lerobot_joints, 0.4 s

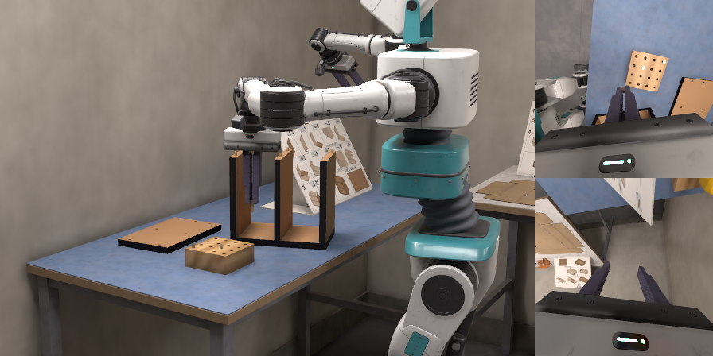R joints 115 60 -119 45 59 -102 98, 399 -760 326, -36 -61 -71, 86 -52 1, 66. L joints 89 54 -88 115 89 -91 -21, 412 226 167, 1 0 -100, 99 12 1, 6. Torso joints 378. Base. Camera -254 1935 605, 34 -92 -21, -94 -34 0
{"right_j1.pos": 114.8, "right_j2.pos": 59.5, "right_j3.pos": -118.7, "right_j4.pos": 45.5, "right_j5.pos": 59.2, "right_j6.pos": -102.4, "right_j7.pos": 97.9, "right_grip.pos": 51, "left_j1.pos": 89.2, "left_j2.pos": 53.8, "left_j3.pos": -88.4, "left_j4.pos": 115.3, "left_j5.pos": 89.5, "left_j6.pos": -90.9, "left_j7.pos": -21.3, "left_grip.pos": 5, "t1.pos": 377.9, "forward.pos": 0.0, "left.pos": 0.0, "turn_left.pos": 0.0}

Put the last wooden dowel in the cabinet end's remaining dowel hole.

{"right_j1.pos": 114.8, "right_j2.pos": 59.5, "right_j3.pos": -118.7, "right_j4.pos": 45.5, "right_j5.pos": 59.2, "right_j6.pos": -102.4, "right_j7.pos": 97.9, "right_grip.pos": 51, "left_j1.pos": 96.8, "left_j2.pos": 42.2, "left_j3.pos": -82.7, "left_j4.pos": 120.2, "left_j5.pos": 100.4, "left_j6.pos": -97.5, "left_j7.pos": -3.8, "left_grip.pos": 0, "t1.pos": 378.2, "forward.pos": 0.0, "left.pos": 0.1, "turn_left.pos": 0.0}
